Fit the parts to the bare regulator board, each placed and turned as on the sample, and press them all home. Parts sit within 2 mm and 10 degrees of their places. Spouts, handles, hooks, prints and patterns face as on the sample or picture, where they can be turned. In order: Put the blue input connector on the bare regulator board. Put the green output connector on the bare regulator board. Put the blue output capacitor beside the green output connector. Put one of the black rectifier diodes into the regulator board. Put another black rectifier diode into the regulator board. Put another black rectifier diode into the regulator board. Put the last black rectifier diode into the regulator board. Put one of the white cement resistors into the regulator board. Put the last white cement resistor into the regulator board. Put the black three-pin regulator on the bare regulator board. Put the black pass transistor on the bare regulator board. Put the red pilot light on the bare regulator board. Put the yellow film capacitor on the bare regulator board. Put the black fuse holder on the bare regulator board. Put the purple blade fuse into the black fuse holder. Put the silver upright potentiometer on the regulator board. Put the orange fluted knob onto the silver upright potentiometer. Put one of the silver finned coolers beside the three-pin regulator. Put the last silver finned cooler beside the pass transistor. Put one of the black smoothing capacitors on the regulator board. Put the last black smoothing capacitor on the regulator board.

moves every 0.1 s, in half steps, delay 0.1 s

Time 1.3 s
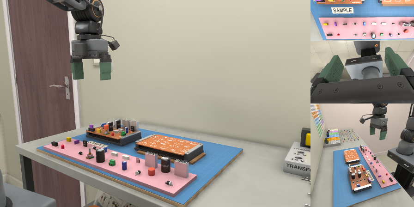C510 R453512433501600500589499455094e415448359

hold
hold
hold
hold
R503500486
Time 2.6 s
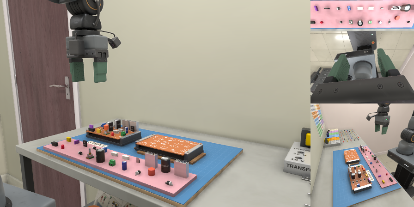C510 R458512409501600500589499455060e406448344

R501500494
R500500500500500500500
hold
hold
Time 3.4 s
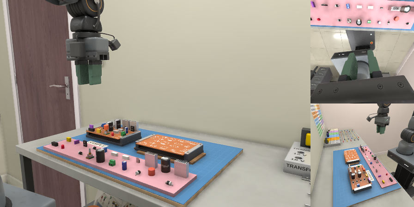C510 R458514409501600500592499461025e406448343

R501558534500454500500
R503570536500448500500
R502574538500446500500
R500574538502448500500
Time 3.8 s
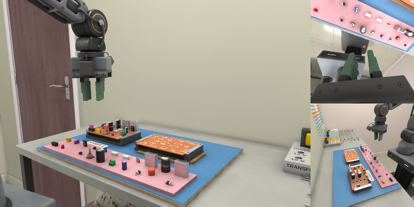C510 R459526416501600499600499495025e411448350

R500576538502448500500
R501576536500448500500
R502576538500448500500
R502576538502448500500
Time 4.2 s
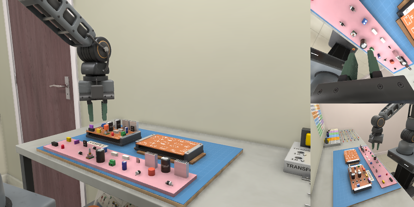C510 R459543424500600499595500532025e418449361

R500574538502448500500
R501572536500448500500
R503564536500450498500
R501554532502456498500
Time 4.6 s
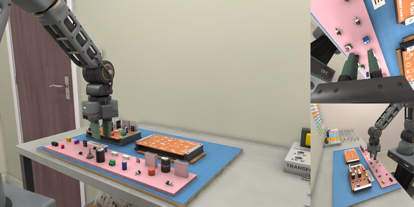C510 R459558432500600499576500565025e425453375

R502536524502468500500
R501522514500480500500
R499508506500490500500
R500502502
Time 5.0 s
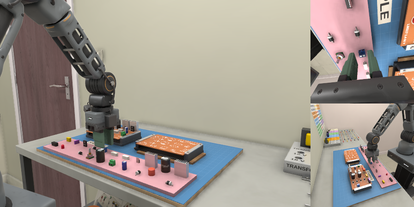C510 R459565436501600500561500580025e429457382

hold
hold
hold
R498506498500494500500
R498514498500488500496
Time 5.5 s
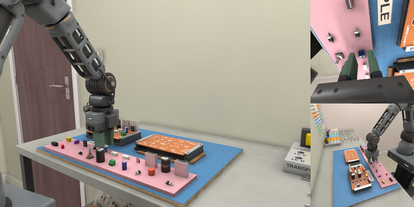C510 R459565436500600500560500580025e429457383

R500518500500486500500
R500516502500488500500
R500512500500492500500
R500508500
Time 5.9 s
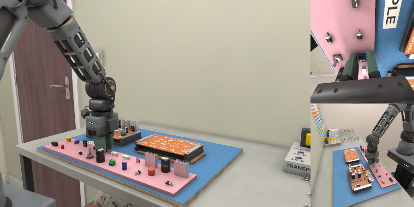C510 R459569436500600500552500585021e430458384

hold
R500502500
R500500500500500500479
hold
hold
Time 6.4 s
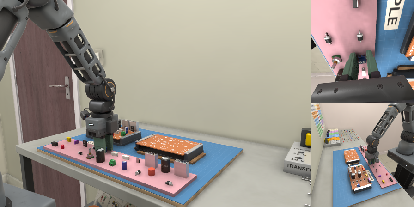C510 R459569436500600500552500586021e430458385

hold
hold
hold
R500496500500512500500
R500494500500522500500
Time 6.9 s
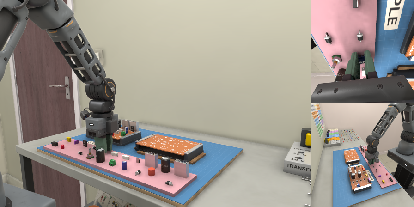C510 R459569436500600500552500586014e430458385

R500490500500516500500
R500490500
R500492500
hold
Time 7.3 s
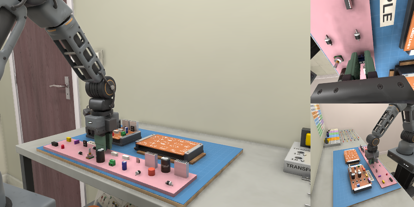C510 R459568436500600500560500580014e430458384

hold
hold
R514490505
R533480515
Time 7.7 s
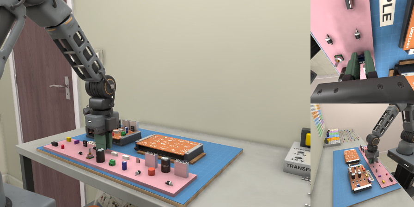C510 R459567436500600500560500580014e429458384

R561470530
R586466542
R605474552
R613486557
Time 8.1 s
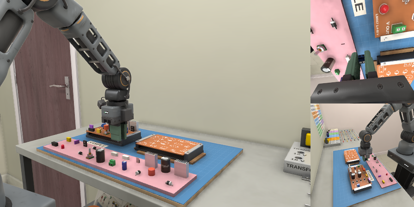C510 R474561443500600500560500580014e434460386

R609498555
R598502548
R573506535
R546508525
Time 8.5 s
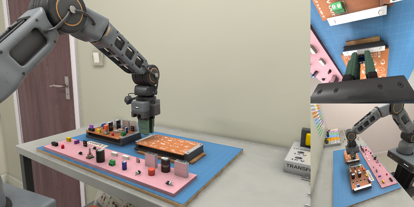C510 R495560453500600499560501580014e446471394

R521506512
hold
hold
hold
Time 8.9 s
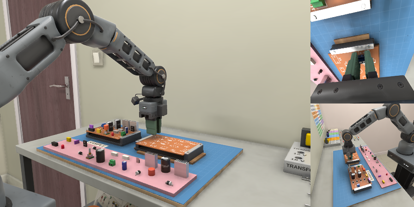C510 R499561456500600500560500580014e449476397

R498502502
R498506502
R498506502
R498506500
R500506500
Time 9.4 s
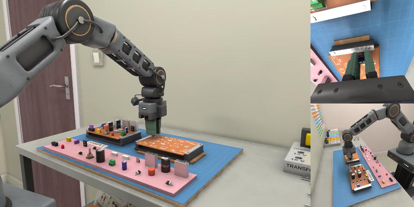C510 R499562456501600500560500580014e449476397

R500508500
R500512500
R498518500
R498522498
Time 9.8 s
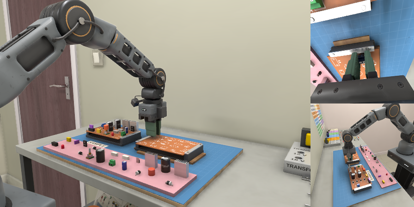C510 R499563456501600500560500580014e450477397

R498526498
hold
hold
R498512500
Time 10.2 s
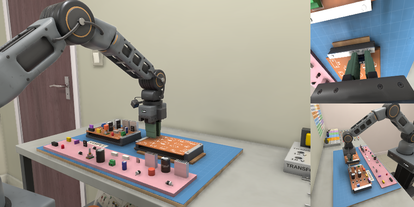C510 R499564456501600500560499580014e450477398

R500502500500500502510
R500500500500500500505
hold
hold
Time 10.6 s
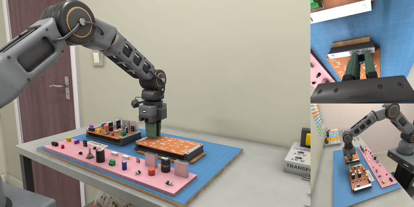C510 R499564456501600500560500580014e450477398

hold
hold
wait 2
R500490500
R498482500
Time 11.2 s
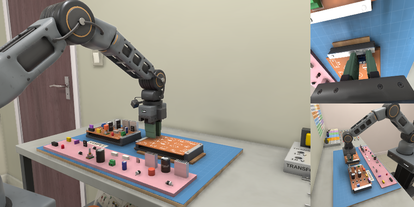C510 R499564456501600500560500580019e450477398

R498476498500504500500
R495480491500510500500
R485486472500526500500
R470494453500544500506
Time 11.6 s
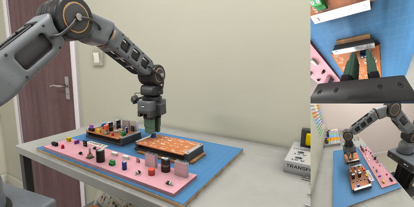C510 R498560455501600500564499577019e449475396

R458498434500566500500
R450500419500580502500
R444500410500588502500
R441500408500592500500
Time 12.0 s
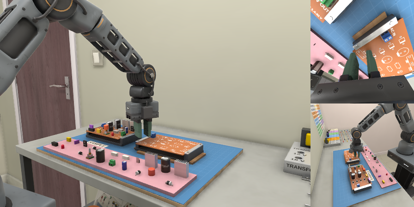C510 R489559440500600500593499537025e443465388

R441502408498592500500
R442508410498590502500
R448520417500584502500
R453528425500576500500
